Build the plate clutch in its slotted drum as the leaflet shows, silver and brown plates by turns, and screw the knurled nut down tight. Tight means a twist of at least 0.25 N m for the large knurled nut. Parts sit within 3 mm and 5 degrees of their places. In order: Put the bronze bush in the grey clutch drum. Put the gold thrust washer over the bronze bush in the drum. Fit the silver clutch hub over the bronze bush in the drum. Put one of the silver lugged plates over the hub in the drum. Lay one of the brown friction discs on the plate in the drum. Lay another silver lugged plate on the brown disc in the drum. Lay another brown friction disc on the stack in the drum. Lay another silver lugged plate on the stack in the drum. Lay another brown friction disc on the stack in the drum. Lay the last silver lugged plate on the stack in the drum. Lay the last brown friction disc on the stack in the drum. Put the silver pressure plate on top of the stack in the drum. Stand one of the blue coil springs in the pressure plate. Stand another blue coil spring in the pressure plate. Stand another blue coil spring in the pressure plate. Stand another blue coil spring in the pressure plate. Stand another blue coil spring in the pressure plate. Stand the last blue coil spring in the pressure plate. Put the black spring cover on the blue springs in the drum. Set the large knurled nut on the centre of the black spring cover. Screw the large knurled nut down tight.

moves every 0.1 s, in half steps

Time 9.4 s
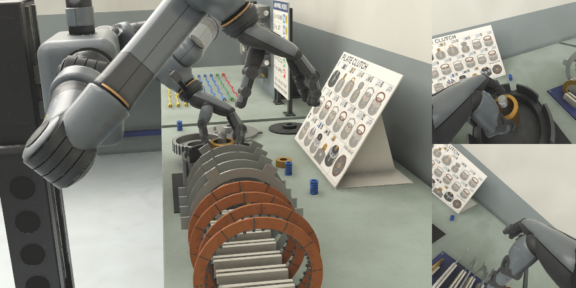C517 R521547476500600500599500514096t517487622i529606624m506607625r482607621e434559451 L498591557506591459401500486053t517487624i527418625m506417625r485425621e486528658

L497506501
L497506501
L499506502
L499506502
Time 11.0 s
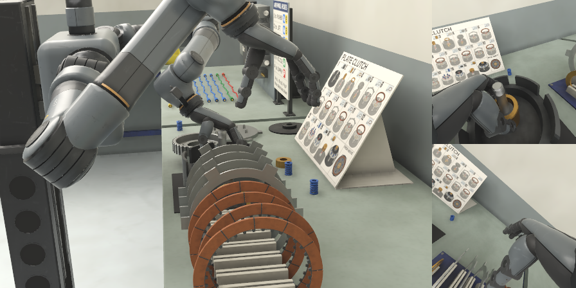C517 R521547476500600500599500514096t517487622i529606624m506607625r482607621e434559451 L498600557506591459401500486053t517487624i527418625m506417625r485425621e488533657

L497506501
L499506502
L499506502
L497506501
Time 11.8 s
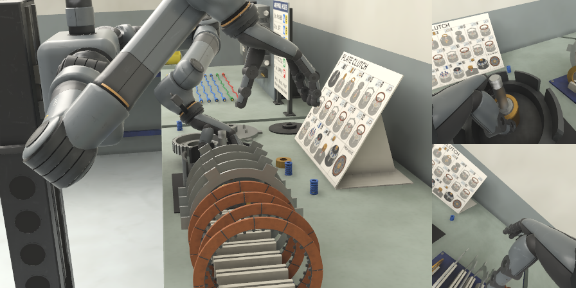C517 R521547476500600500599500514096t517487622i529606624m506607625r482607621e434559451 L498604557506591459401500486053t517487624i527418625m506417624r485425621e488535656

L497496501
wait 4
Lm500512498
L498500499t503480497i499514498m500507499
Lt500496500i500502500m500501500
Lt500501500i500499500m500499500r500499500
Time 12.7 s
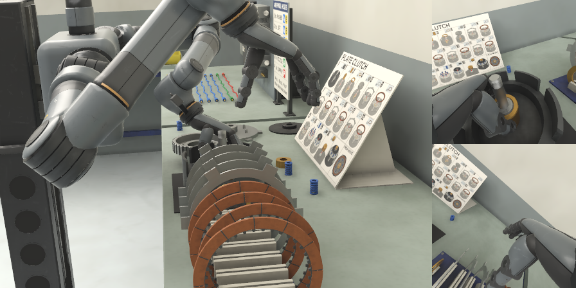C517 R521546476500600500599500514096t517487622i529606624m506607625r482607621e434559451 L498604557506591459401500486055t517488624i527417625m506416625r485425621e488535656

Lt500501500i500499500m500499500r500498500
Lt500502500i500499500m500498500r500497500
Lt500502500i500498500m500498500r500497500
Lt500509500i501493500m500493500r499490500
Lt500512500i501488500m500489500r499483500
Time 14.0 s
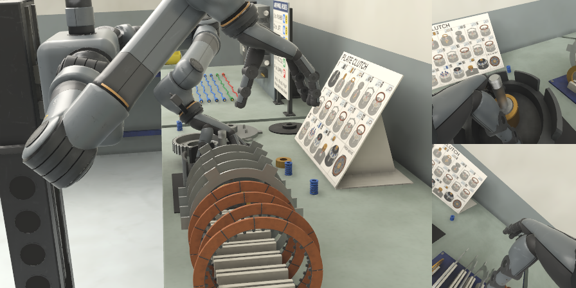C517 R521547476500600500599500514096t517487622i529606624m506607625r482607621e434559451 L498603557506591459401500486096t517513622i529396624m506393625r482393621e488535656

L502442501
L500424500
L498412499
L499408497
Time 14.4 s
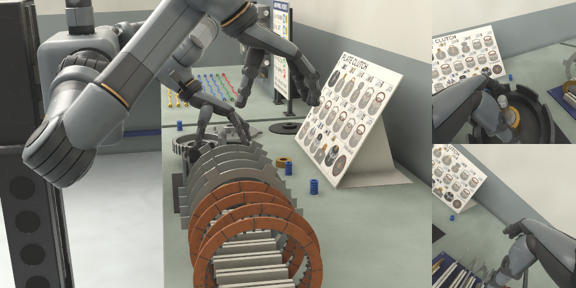C517 R521547476500600500599500514096t517487622i529606624m506607625r482607621e434559451 L498590557506591459401500486096t517513622i529396624m506393625r482393621e486527659

L499412487502496501500
L496422461503486499500
L490442434505478498500
L487476411504476495500
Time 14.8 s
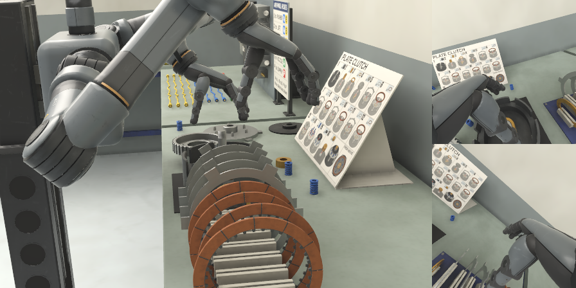C517 R521546477500600500599500514096t517487622i529606624m506607625r482607621e434559451 L497572551509592461402501479096t517513622i529396624m506393625r482393621e487517647

L485506401503478493500
L487530407498486490500
L490544414491496487500
L496554426485508484500
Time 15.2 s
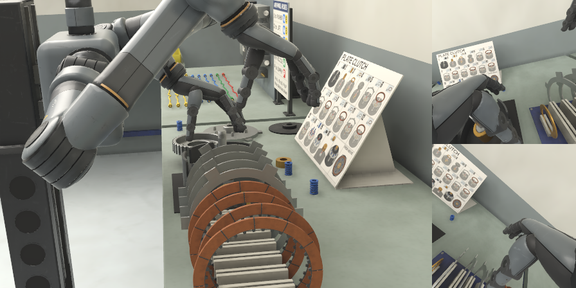C517 R521547476500600500599500514096t517487622i529606624m506607625r482607621e434559451 L494576528520591463406507467096t517513622i529396624m506393625r482393621e488517620

L502560437481516483500
L509562451479522484500
L514560460478526486500
L515560467477526487500
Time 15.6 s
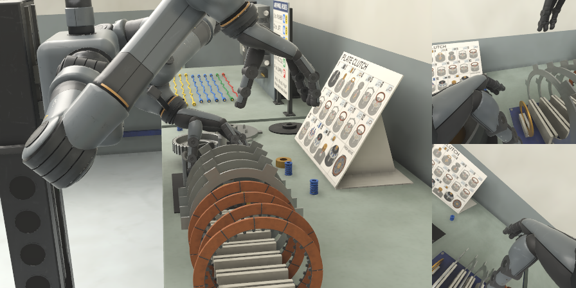C517 R521547476500600500599499514096t517487622i529606624m506607625r482607621e434559451 L496589516524582447403514479096t517513622i529396624m506393625r482393621e489523614

L515556472479524488500
L513546475484520493500
L509532480489514495500
L504516491
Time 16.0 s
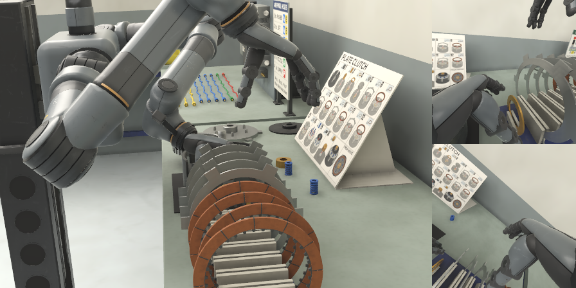C517 R521547476500600500599499514096t517487622i529606624m506607625r482607621e434559451 L499599509520573435402519491096t517513622i529396624m506393625r482393621e490530613

hold
hold
hold
hold
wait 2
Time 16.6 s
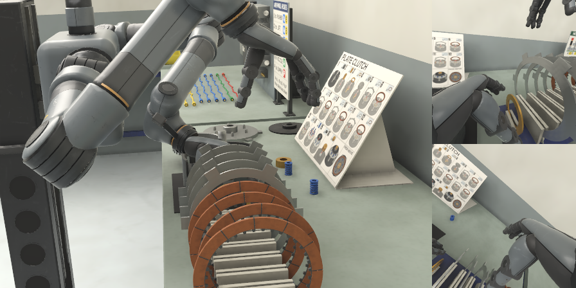C517 R521547476500600500599500514096t517487622i529606624m506607625r482607621e434559451 L499599509520573434402519491096t517513622i529396624m506393625r482393621e490530613

L503516488499498497500
L506530476498498495500
L507530475
L507522479499500497500
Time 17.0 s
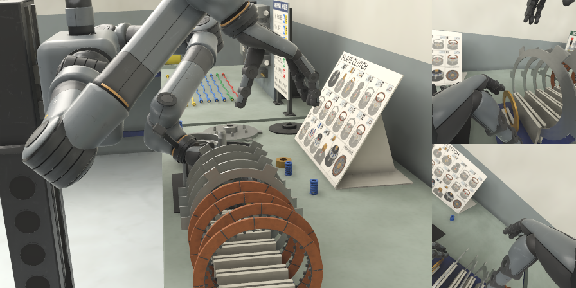C517 R521547476500600500599500514096t517487622i529606624m506607625r482607621e434559451 L500604505522572434403521490096t517513622i529396624m506393625r482393621e489534609

L506518483e499530488
L505516485e500530491
L502510490e500526500
L502504496i500498499e503522508
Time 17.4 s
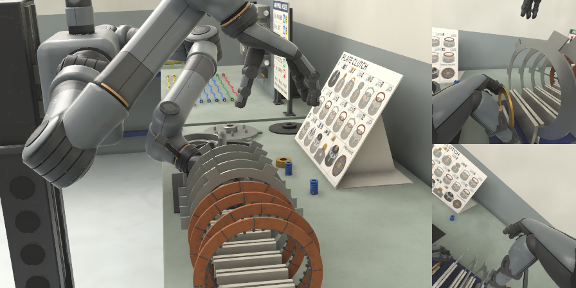C517 R521546476500600500599499514096t517487622i529606624m506607625r482607621e434559451 L501607502523571434403522490096t517513622i529396624m506393625r482393621e489540607

Le504518511
Li500497499e502522510
hold
Le501516507
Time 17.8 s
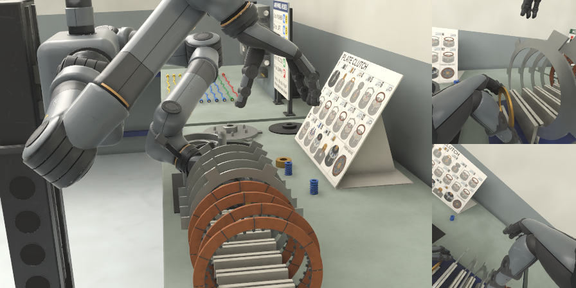C517 R521546476501600500599499514096t517487622i529606624m506607625r482607621e434559451 L501607502523571434403522490096t517513622i529394623m506393625r482393621e489543609

Li500499500
Li500501500
hold
hold
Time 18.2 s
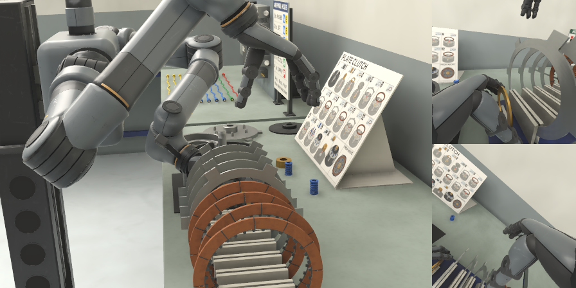C517 R521547476500600500599500514096t517487622i529606624m506607625r482607621e434559451 L501607502523571434403522490096t517513622i529394623m506393625r482393621e489545610

hold
Lt500495502i499510502m500506500r501507500
Lt500489502i498516502m500511500r501512500
Lt500488502m500511500r501513500
Lt501500500i500499500m500511500r501506500
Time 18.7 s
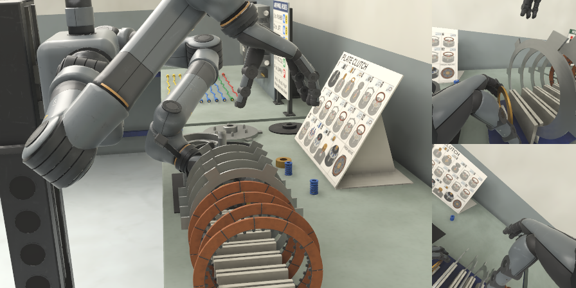C517 R521546476501600500599499514096t517487622i529606624m506607625r482607621e434559451 L501607502522571434403522490092t515512621i528404624m506402625r483404621e489545610

Lt502482505i499508501m500501500r500502500
Lt503465506i499519502m500505500
Lt503450502i498527500m500509500
Li498526501m500511500
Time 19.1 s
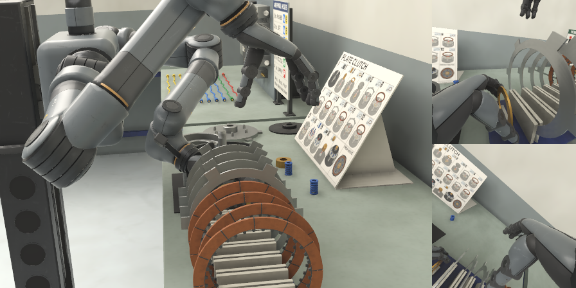C517 R521546476501600500599499514096t517487622i529606624m506607625r482607621e434559451 L501607502522572434403522491081t513503624i528406624m506403625r483406621e489545610

Lt505457500i498527500m500514500r500502500
Lt507459499
Lt508459499
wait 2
L502476501
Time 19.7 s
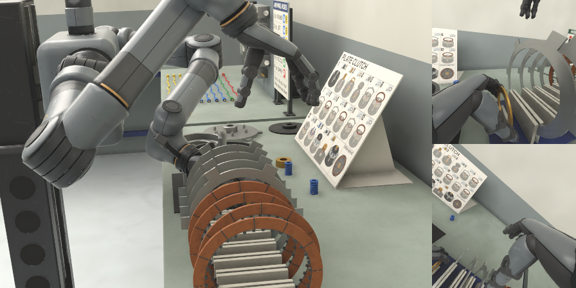C517 R521546476501600500599499514096t517487622i529606624m506607625r482607621e434559451 L501607502522572434403522491080t514502624i528407624m506404625r483408621e489545610

L502450501500498500500e501448494
L502430501508500497500
L499422502518504495500t508459499m499513499
L499424513527508494500t503469490i499515498m500512498r500502500
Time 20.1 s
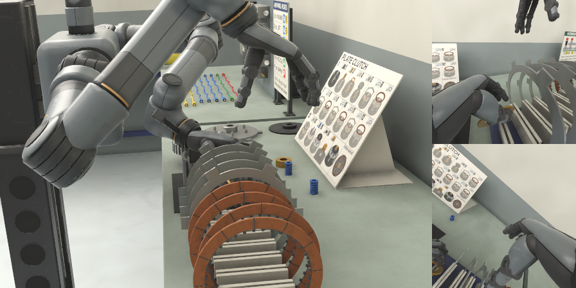C517 R521546476501600500599499514096t517487622i529606624m506607625r482607621e434559451 L501592503523577440403525495023t521464624i526431625m506417624r483408621e489532610

L503428523532510492500t497530499i502481500m500494500
L502448525528510495500
L500478515
hold
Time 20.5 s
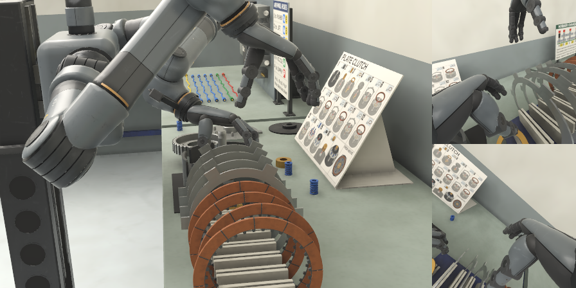C517 R521546476500600500599499514096t517487622i529606624m506607625r482607621e434559451 L502584507522585452404528505067t517495624i527411625m506410625r484410621e488522613

Li500498500
L500500500
hold
hold
hold
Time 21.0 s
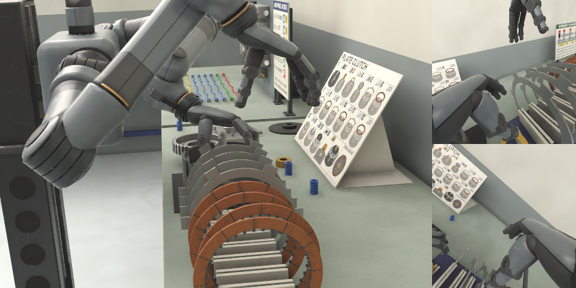C517 R521547476500600500599499514096t517487622i529606624m506607625r482607621e434559451 L502584507522585452404528505070t517497624i527410625m506410625r484410621e488522614

Rr500495501
Rr502473499
Rr505441478
Rr504443453
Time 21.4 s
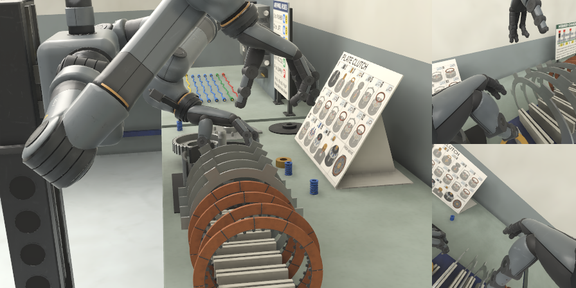C517 R521547476500600500599500514096t517487622i529606624m506607625r485572618e434559451 L502584507522585452404528505070t517497624i527410625m506410625r484410621e488522614

Rr502468450
hold
Rr500498492
Rr500500497
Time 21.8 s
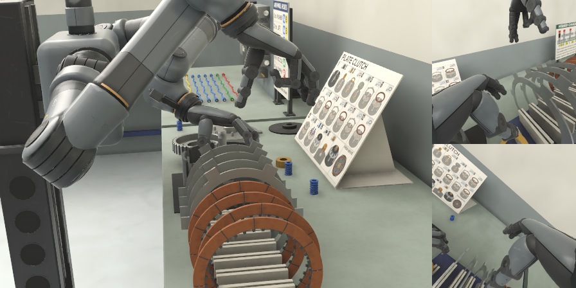C517 R521547476500600500599499514096t517487622i529606624m506607625r487539569e434559451 L502584507522585452404528505070t517497624i527410625m506410625r484410621e488522614

B498500500
B489500500
B474500500
B460500500
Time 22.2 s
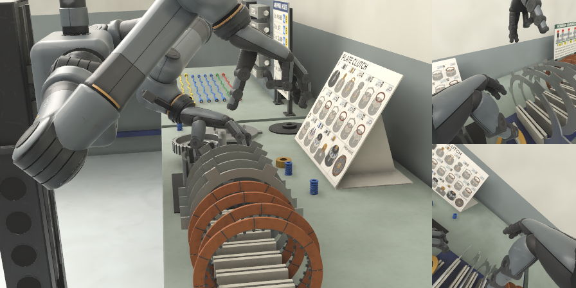C517 R515547476500600500599500514096t517487622i529606623m506607625r487540567e429559450 L496584507521585451404527505070t517497624i527410625m506410625r484410621e483522613

B450500500
B444500500
B442500500
B445500500
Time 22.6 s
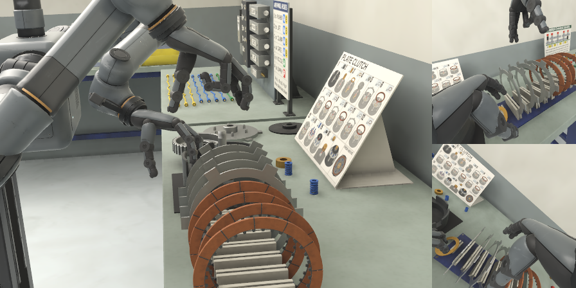C517 R489546472501600500599499514096t517487622i529606623m506607625r487540567e406559447 L470584503522585452404528505070t517497624i527410625m506410625r484410621e460522610

B453500500
B465500501
B479500501
hold
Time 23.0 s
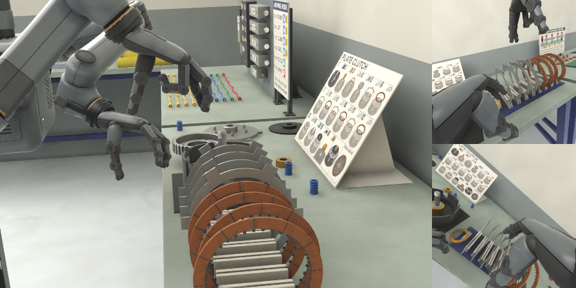C517 R476546470501600500599499514096t517487622i529606623m506607625r487540567e390559444 L456583501523585452404528504070t517497624i527410625m506410625r484410621e444522607

hold
hold
hold
hold
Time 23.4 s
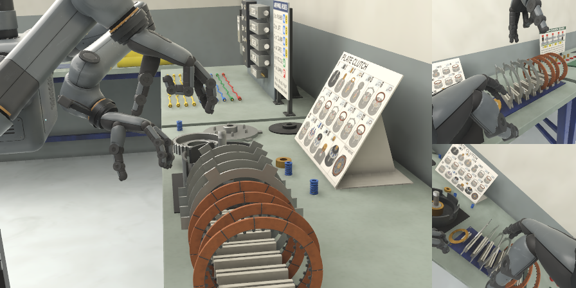C517 R477547471500600500599500514096t517487622i529606623m506607625r487540567e390559444 L458584502522585452404527504070t517497624i527410625m506410625r484410621e444522608

hold
hold
hold
hold
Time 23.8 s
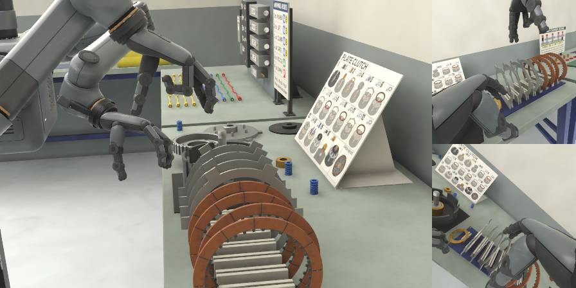C517 R477547470500600500599500514096t517487622i529606623m506607625r487540567e390559444 L458584501522585452404528504070t517497624i527410625m506410625r484410621e444522608

hold
R505496524 L501482522
R515498549499500502500 L505464548
R524516574495498506500 L508460576502498501500
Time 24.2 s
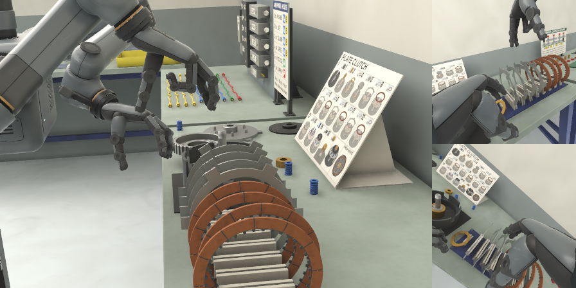C517 R479547477499600500599501514096t517487622i529606623m506607625r487540567e392556444 L458579508522585452404528504070t517497624i527410625m506410625r484410621e445519613

R530534588492496512500 L508464594506494501500
R532548589491494516500 L508466600511490500500
R530556584491494516500 L508470598513488501500
R529564577492494512500 L508474598512486503500
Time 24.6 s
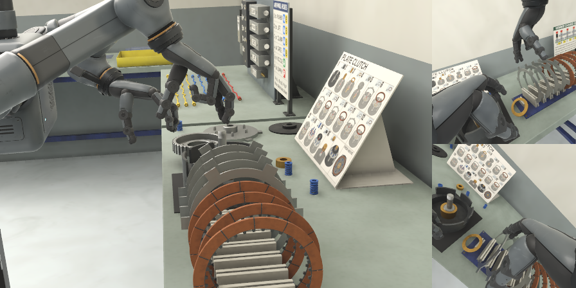C517 R485556494489599493598512517096t517487622i529606623m506607625r487540567e398540444 L460573527525587458404527500070t517497624i527410625m506410625r484410621e443512630

R529574568494494508500e520404518 L509474601512484503500
R527584552498494504500e514414522 L510474603514482504500
R525592537501494498500 L511474602515480507500
R523596526504494491500 L512476600514480508500
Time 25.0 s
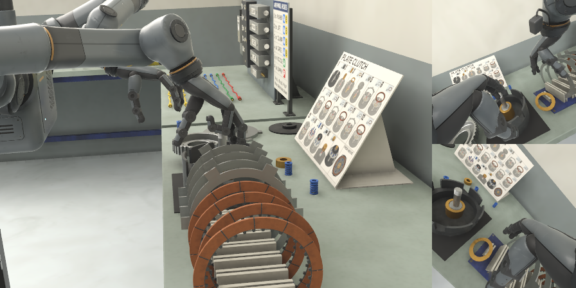C517 R491574505485598489596517521096t517487622i529606623m506607625r487540567e402520450 L463567550527591469404525490070t517497624i527410625m506410625r484410621e437506647

R523600517507496485500 L514480601514478508500
R520602514508496482500e516474518 L518486602514476513500
R515598511508496482500e523484517 L519490603513476515500
R507582508507496485500e525494513 L519494603512476517500
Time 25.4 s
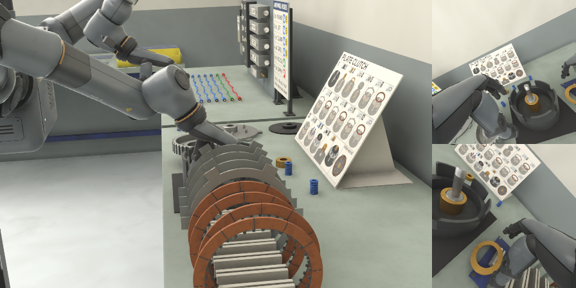C517 R496597509497600493597505525096t517487622i529606623m506607625r487540567e407512455 L466564575522596484405518474070t517497624i527410625m506410625r484410621e428505662

R502560505505498489500 L518498602511474518500
R501532503503498493500 L518500602511474520500
L519500605511476520500
R500500500 L519506605511478520500
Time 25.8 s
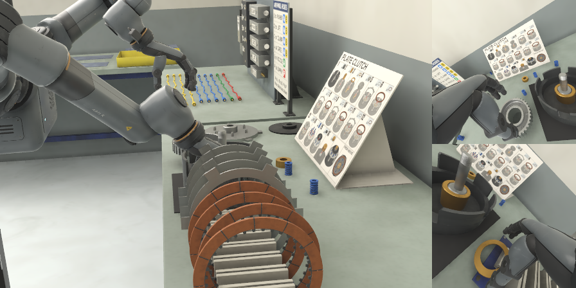C517 R496603509501600494597500526096t517487622i529606623m506607625r487540567e410512456 L470564598510599494410506457070t517497624i527410625m506410625r484410621e418507675

L517512600510480518500
L515518579507484514500
L508524554506488511500
L506516527
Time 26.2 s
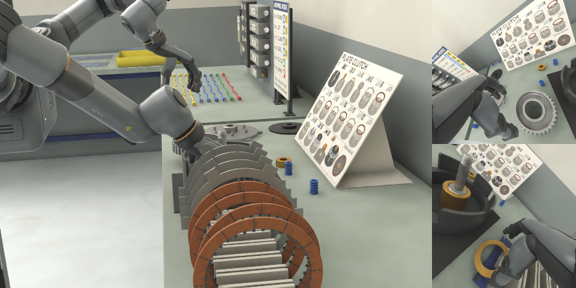C517 R496603509501600495597500526096t517487622i529606623m506607625r487540567e409512456 L472568614500600499415499448070t517497624i527410625m506410625r484410621e412510681

L503504508502498501500
hold
hold
R502520501500504500500
R501540503500508500500
